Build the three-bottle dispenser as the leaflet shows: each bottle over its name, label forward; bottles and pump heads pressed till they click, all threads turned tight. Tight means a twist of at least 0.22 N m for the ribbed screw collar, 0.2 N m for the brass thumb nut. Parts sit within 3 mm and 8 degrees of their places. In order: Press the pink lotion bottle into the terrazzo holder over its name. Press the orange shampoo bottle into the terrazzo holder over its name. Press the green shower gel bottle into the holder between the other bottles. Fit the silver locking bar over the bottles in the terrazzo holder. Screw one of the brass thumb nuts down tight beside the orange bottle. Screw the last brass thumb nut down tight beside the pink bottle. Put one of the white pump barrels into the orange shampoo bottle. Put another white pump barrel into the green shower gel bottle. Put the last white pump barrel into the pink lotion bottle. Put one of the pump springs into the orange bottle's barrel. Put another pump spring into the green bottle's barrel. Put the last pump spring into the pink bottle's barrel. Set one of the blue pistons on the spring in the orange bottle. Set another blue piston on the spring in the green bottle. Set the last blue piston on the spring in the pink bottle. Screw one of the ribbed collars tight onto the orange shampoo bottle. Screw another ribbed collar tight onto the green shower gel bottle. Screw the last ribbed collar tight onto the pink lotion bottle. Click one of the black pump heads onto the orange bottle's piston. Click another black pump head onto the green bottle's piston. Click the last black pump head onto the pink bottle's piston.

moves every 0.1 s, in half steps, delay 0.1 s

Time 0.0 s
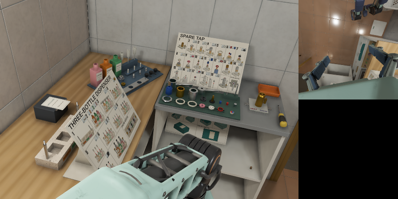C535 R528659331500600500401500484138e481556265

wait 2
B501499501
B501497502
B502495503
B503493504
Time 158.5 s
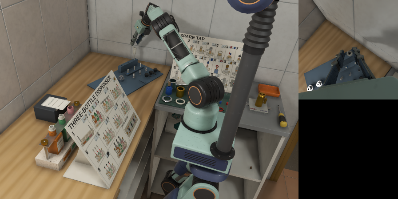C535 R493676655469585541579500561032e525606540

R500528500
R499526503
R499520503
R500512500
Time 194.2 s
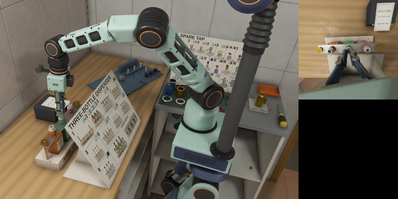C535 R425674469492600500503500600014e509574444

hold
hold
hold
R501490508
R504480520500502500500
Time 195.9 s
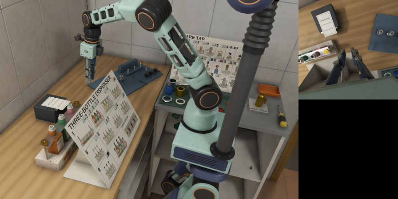C535 R447668534490599503534500594022e510570471

R559516612501520502500
R558514610503520501500
R559514612503520501500
R559514612503520501500
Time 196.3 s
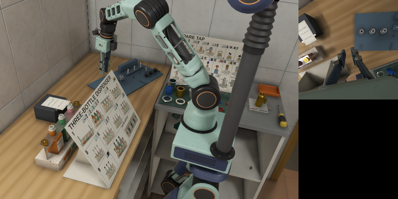C535 R459671555490599505546501589022e508572480

R559516612503520501500
R559516612503520501500
R559516612503520503500
R558516610503520503500
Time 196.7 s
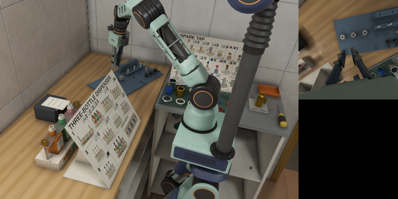C535 R472674580490599507559500581022e506578496

R560516609503520501500
R560518611503520501500
R563524608503520501500
R564530603503518503500
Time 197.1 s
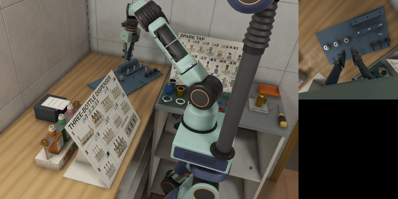C535 R485678604490599509570500571022e508588514

R567536602503518503500
R568542597503516501500
R567548585503512501500
R562550574503510503500
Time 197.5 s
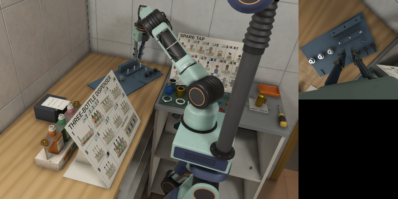C535 R500686626491599511579500561022e516602532

R550548555503508501500
R536544539503506501500
R518536523
R509530511
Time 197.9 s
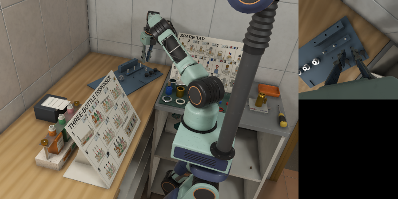C535 R511697638491599512583501556022e525614543

R502522504
R501512502
R500504500
hold
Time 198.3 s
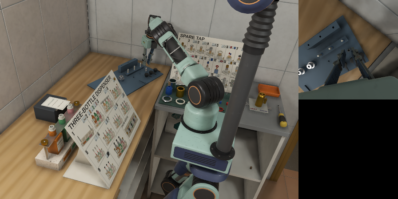C535 R512701640491599513583501556022e526617544

hold
hold
hold
R500510500500502500500
R500520500
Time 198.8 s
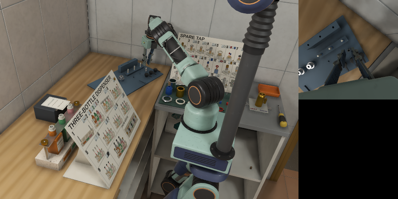C535 R512702640491599513583500555022e525617544

R500524500499500498500e491518499
R500522500
R498516501
R498510501500502500500
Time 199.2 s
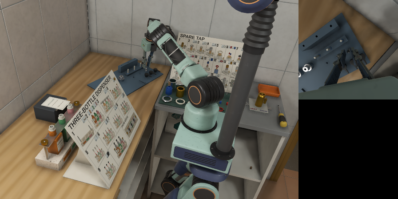C535 R512707640492599513583500555022e524620545

hold
R500502500
R500500500502500499478
hold
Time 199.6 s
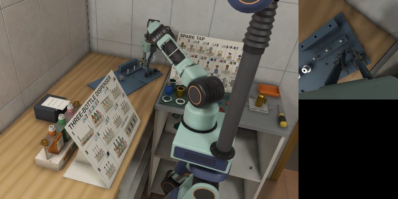C535 R512708640492599513584500555022e524621545

hold
hold
hold
hold
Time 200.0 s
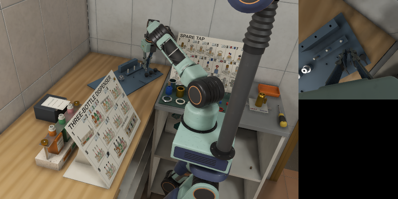C535 R512707640492599514584499555011e524620545

R500498500
R500488500
R500474500
R502466499
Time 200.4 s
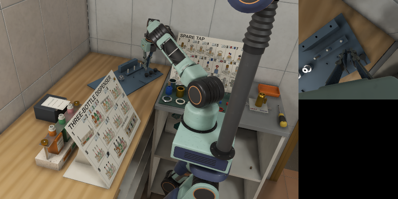C535 R512706640492599514584499555011e524620544

R500468500
R500476500
R500488500
R500494500
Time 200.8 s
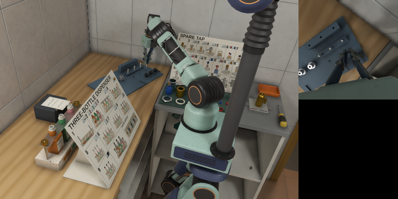C535 R512700640492599514584499555011e524617544

hold
hold
hold
R492498492498498501500
R481494480498496501500
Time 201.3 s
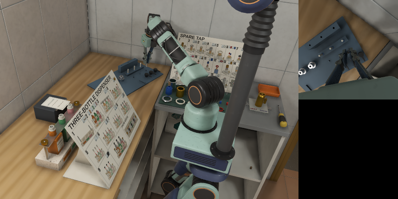C535 R512699640492599514584499555011e524616544

R462486462500494500500
R447480442502490499500
R435476423499488498500
R427474411497486499500
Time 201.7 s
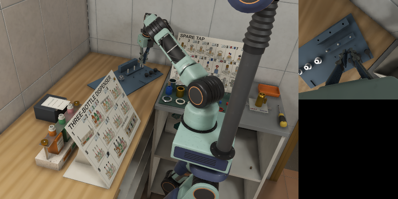C535 R505697632491599513581500559011e518609537

R428472407497484499500
R430472402498482501500
R434474400498482501500
R435476399497482499500
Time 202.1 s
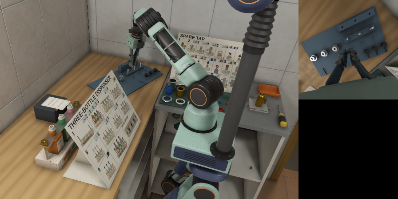C535 R489691612489599512573500568011e508595520

R436476401497484499500e478460422
R437474399498482501500
R440474395498482501500
R443476396497482499500
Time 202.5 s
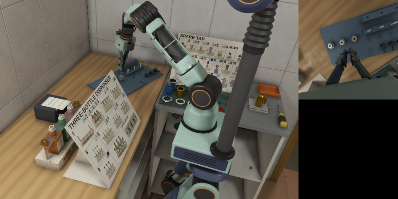C535 R475685590487599510564500577011e504585503

R441478397497482499500
R441478397499482498500
R440476395498482501500
R440476395498480501500
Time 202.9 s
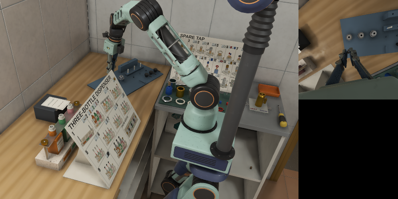C535 R460680564486599508551500586011e505575484

R443476396498480501500
R443476396498482501500
R442476394498482501500
R444476394497482499500
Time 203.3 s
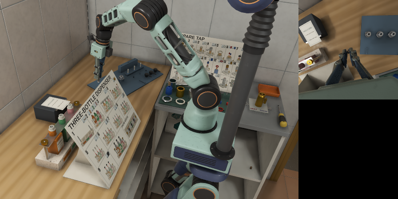C535 R447674541484599505538501592011e508571471

R447476392499484498500
R451476390500484500500
R456476391498484501500
R461476388498486501500
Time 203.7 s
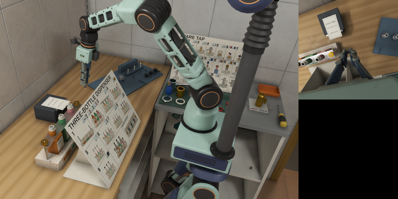C535 R436669517484599503526501596011e511569461

R468478394498488501500
R477480405498490501500
R485488424498492501500
R491496439
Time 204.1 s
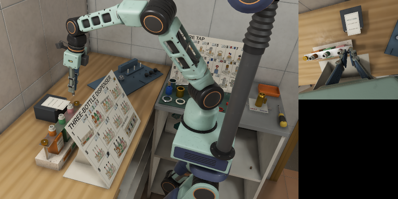C535 R430665497484599502519501598011e514567455

R495508458500498500500
R498518479500498500500
R499518494
R499512498
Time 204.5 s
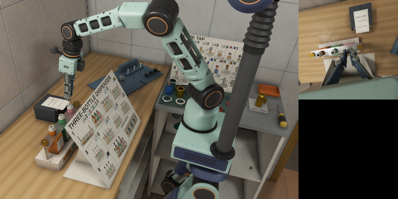C535 R429666488484599501516501599011e515567451

R500506500
hold
hold
hold
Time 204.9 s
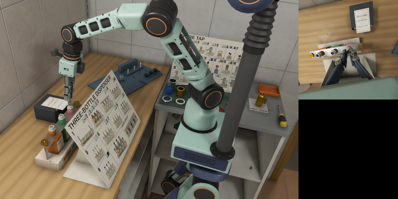C535 R429668488483599501516502599011e515567451

hold
R502502499
R503504497
R501506497499498498500
R500508500
R500510500500500500500
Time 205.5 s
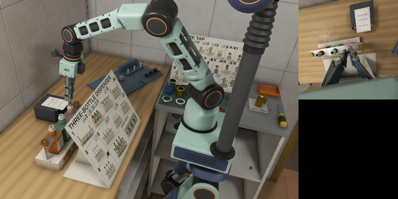C535 R429668487484599501516502599011e514568451

R500510500
R500506500
hold
hold
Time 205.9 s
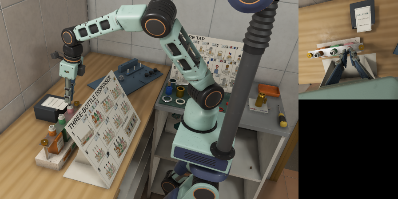C535 R429670487484599501516502599011e514568451

hold
R500508500
R500516500
R500518500
R500516500500500500511
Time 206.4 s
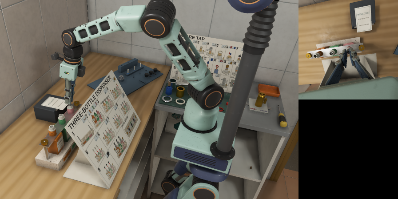C535 R429672487484599501515502599011e513568451

R500510500
hold
hold
R500500500
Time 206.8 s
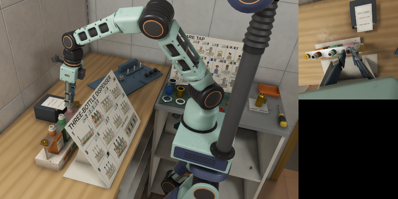C535 R429674487484599501516502599022e512569451

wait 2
R502490506
R507480517
R517474545
R529476573
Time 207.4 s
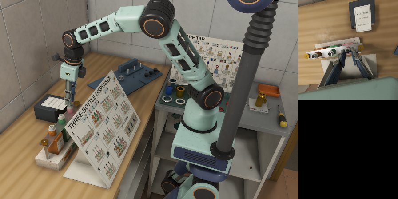C535 R430672489484599501516502599022e513568452

R539480596500502500500e508492534
R544482609
R547488615
R548494617
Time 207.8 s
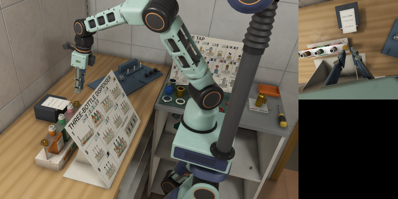C535 R439667511483599501516502599022e515566462

R548502617501502497500
R547506615
R545510616
R545514616
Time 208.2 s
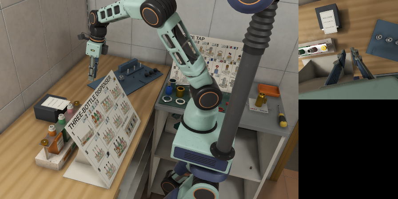C535 R448667533485599501517502599022e513567471

R546518613503502501500
R547518615
R547518615502502499500
R547518615
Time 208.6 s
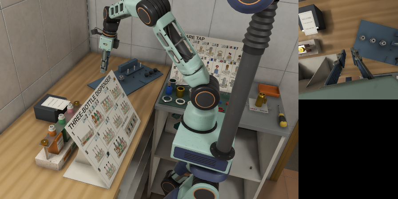C535 R458671559484599502518501598022e510572485

R544520614
R546522613503502501500
R546528613
R546532613
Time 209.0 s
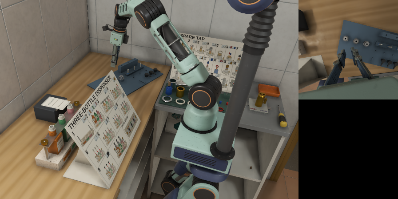C535 R468675584485599502519501598022e508581503

R543538612501502502500
R541544606
R539548596
R534550585503502501500
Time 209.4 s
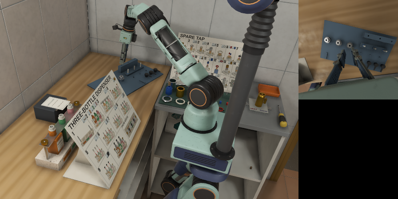C535 R478683608485599501519501598022e511596524

R526546565
R518544547
R507536525
R503530512
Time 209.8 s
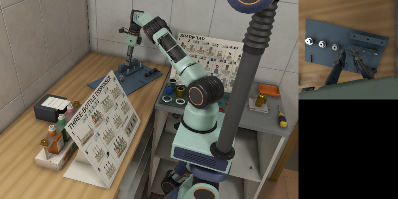C535 R484694623485599502520501598022e517611537

R501520506
R501512502
R498504501
hold
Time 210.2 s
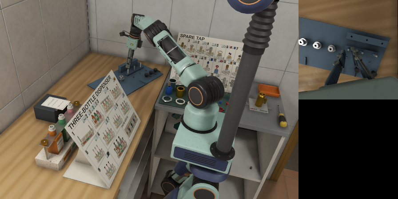C535 R485699624485599502520501598022e517614539

hold
hold
hold
R500508500
R498518501
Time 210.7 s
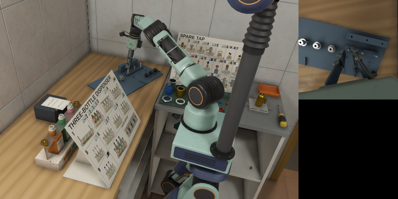C535 R485699624484599503520500598022e517614539

R498528501
R499532503
R500530500502500499500
R500524500
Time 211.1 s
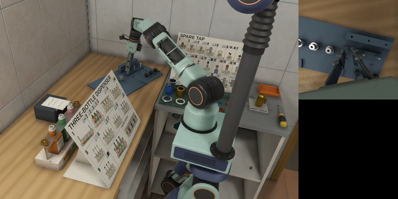C535 R485706625485599503520500598022e517617539

R499514498
R500508500
hold
R500500500500500500478
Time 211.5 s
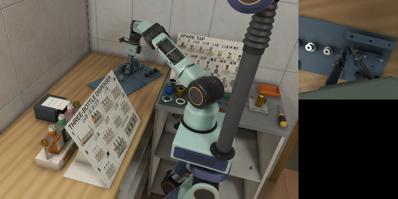C535 R484708625485599503520500598022e516618539

hold
hold
hold
hold
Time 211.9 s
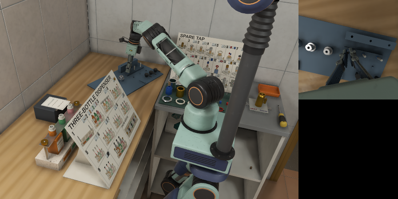C535 R484708625485599503520500598007e516618539

hold
hold
R500490500
R500480500
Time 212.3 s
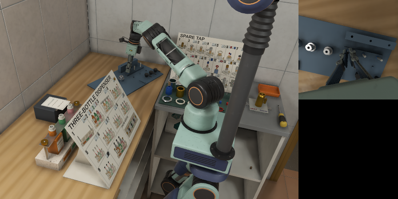C535 R484708625485599503520500598006e516618539

R500474500
R500476500
R500484500
R500490500
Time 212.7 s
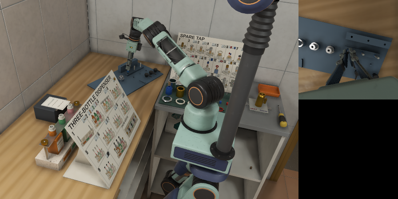C535 R484703625485599504520500598006e517615539

hold
hold
hold
R495494489
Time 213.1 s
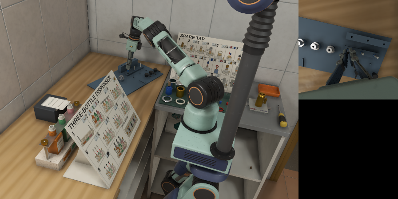C535 R484702625485599503520500598006e517615539

R490486476
R483472455500498500500e472454460
R476462434
R469452413499496498500
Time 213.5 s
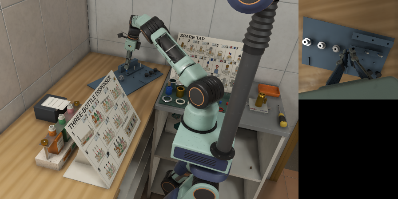C535 R481696615484599504519500598006e512605530

R464448400
R462450396497496497500
R461452393497494499500
R461456393497494499500
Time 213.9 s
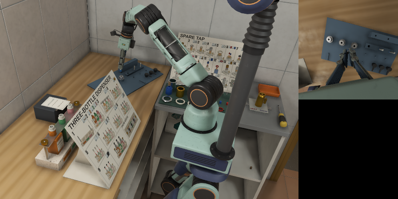C535 R474687596484599503517500599006e508591516

R460458391497494499500
R459462389499494498500
R460466391499494498500
R459468389497494499500
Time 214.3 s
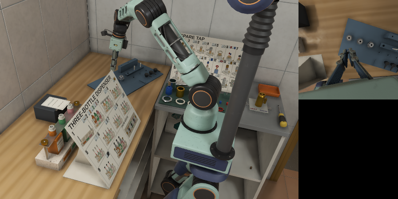C535 R464677569484599503512499599006e509575493

R459472389497494499500e510468426
R459474389497494499500
R457476388499492498500
R458476387499492498500
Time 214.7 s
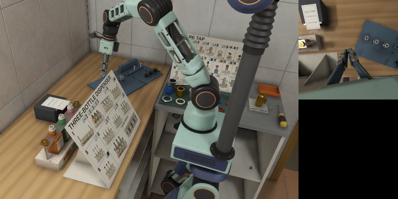C535 R456672548484599501508500600006e511570481

R458476387497494499500
R457474390498494501500
R459474389498492501500
R458474387498492501500
